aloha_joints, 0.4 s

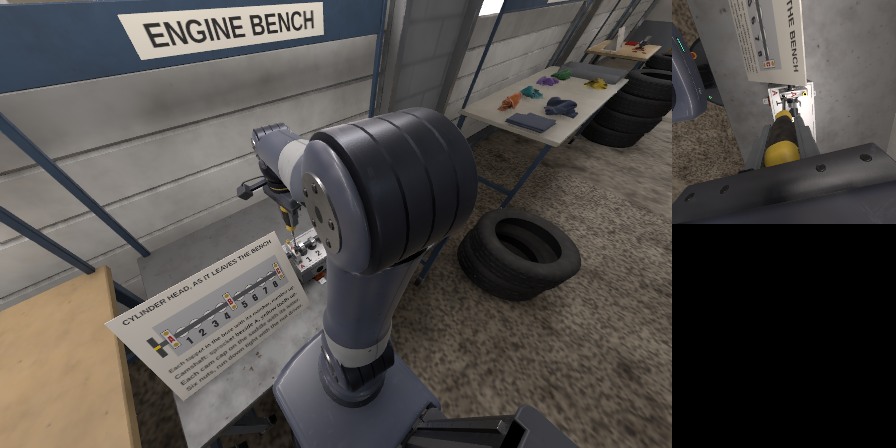R joints 12 7 98 0 71 -110, 402 -73 337, 7 -2 -100, 99 14 7, 29. Torso joints 574. Base. Head -40 48. Camera 0 102 778, 51 -43 -74, -65 -76 0
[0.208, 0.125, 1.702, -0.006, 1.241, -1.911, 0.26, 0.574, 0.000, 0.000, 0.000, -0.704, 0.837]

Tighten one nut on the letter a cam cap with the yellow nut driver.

[0.216, 0.200, 1.636, 0.001, 1.298, -1.019, 0.00, 0.574, 0.000, 0.000, 0.000, -0.701, 0.837]
